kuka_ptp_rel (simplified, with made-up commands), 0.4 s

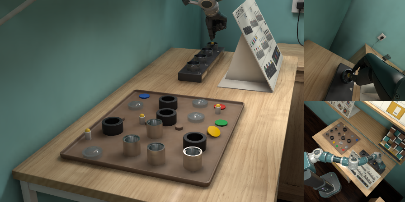R joints 87 135 -119 53 66 -68 103, -284 -760 93, -8 -3 -100, -98 -16 9, 0, tips 15 37 125, 16 57 125, 6 44 75, -10 40 66, -21 39 60. Torso joints 778. Base. Camera 1167 64 494, -71 -58 -39, -62 78 -3

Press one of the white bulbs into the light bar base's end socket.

PTP_REL {A1 2.39, A2 -0.58, A3 -2.18, A4 -1.22, A5 -0.85, A6 0.93, A7 0.59}
